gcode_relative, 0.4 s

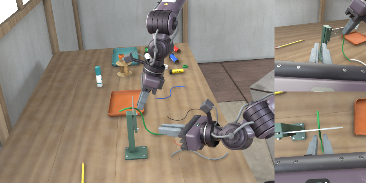R 621 -311 127, 29 -20 -93, -56 -83 0, 13. L 668 -126 140, 40 -90 -17, -92 -40 0, 7. Camera 1176 525 674, -49 -75 -44, -82 57 -6

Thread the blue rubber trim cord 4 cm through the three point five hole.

T1 G91 G1 X-48.2 Y-18.5 Z18.1 A1.0 B1.4 C0.6 S15.9
T2 G91 G1 X0.0 Y0.0 Z0.0 A0.0 B0.0 C0.0 S8.5
